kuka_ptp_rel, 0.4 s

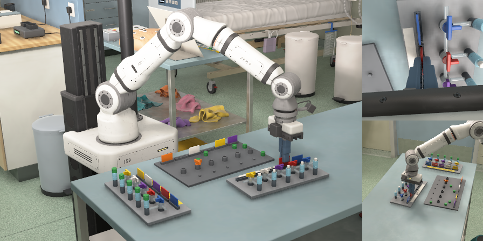R joints -18 42 78 0 59 -60, 667 199 910, 1 0 -100, 98 -20 1, 2. Torso joints 445. Base. Camera 1713 -1031 1604, -74 59 -34, 63 77 -3

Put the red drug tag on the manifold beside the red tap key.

PTP_REL {A1 0.17, A2 -0.10, A3 0.20, A4 0.02, A5 -0.08, A6 -0.18}
GRIP(0.0)
